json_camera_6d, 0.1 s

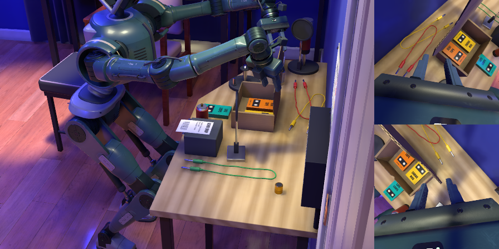R 274 -128 1733, 33 58 74, 71 36 -60, 42. L 348 -289 2034, 20 96 -17, -96 17 -21, 36. Base. Camera 1848, -4 -84 -54
{"right": {"position": [0.274, -0.128, 1.733], "rotation": [0.618, -0.728, 0.298, 0.714, 0.361, -0.600], "gripper": 0.042}, "left": {"position": [0.348, -0.289, 2.034], "rotation": [0.175, -0.211, -0.962, -0.963, 0.165, -0.211], "gripper": 0.036}, "base": [0.000, 0.000, 0.000]}

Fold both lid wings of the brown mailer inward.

{"right": {"position": [0.280, -0.114, 1.749], "rotation": [0.614, -0.731, 0.299, 0.713, 0.351, -0.606], "gripper": 0.042}, "left": {"position": [0.353, -0.264, 2.030], "rotation": [0.181, -0.212, -0.960, -0.961, 0.170, -0.219], "gripper": 0.036}, "base": [0.000, 0.000, 0.000]}
